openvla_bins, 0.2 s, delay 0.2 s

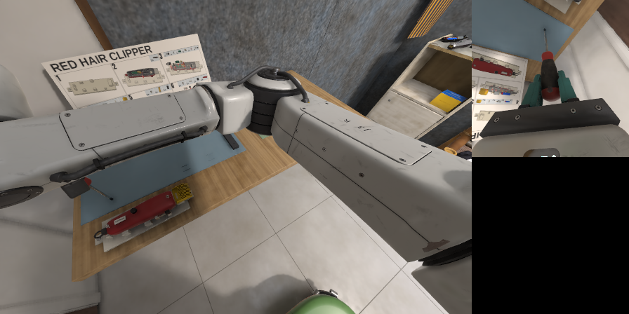R -358 25 326, -49 33 81, -39 74 -54, 32. Base. Head -28 54. Camera 1304, 0 -58 -81

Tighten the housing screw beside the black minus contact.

129 129 129 115 153 111 73 128 128 128 128 128
